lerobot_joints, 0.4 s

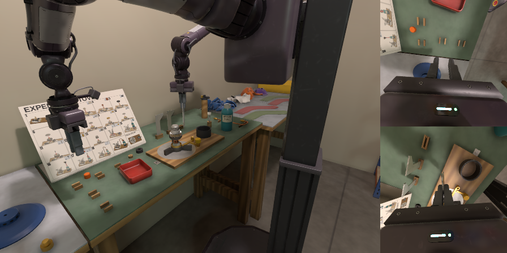R joints 107 27 -122 108 -63 7 58, 439 -110 175, 0 0 -100, -94 -34 0, 2. L joints 116 73 -132 98 -72 5 -164, 437 434 181, 0 0 -100, -99 12 0, 22. Torso joints 838. Base. Camera -113 674 434, 51 -78 -36, -84 -54 -4
{"right_j1.pos": 107.0, "right_j2.pos": 27.2, "right_j3.pos": -122.4, "right_j4.pos": 107.6, "right_j5.pos": -62.5, "right_j6.pos": 6.9, "right_j7.pos": 57.8, "right_grip.pos": 2, "left_j1.pos": 115.8, "left_j2.pos": 72.9, "left_j3.pos": -131.7, "left_j4.pos": 97.8, "left_j5.pos": -72.1, "left_j6.pos": 4.8, "left_j7.pos": -163.6, "left_grip.pos": 20, "t1.pos": 838.1, "forward.pos": 0.0, "left.pos": 0.0, "turn_left.pos": 0.0}

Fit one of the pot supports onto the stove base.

{"right_j1.pos": 106.8, "right_j2.pos": 17.2, "right_j3.pos": -120.4, "right_j4.pos": 106.5, "right_j5.pos": -61.4, "right_j6.pos": 8.3, "right_j7.pos": 50.9, "right_grip.pos": 0, "left_j1.pos": 115.6, "left_j2.pos": 72.8, "left_j3.pos": -131.7, "left_j4.pos": 97.8, "left_j5.pos": -71.9, "left_j6.pos": 4.8, "left_j7.pos": -163.6, "left_grip.pos": 20, "t1.pos": 839.0, "forward.pos": 0.0, "left.pos": 0.0, "turn_left.pos": 0.0}
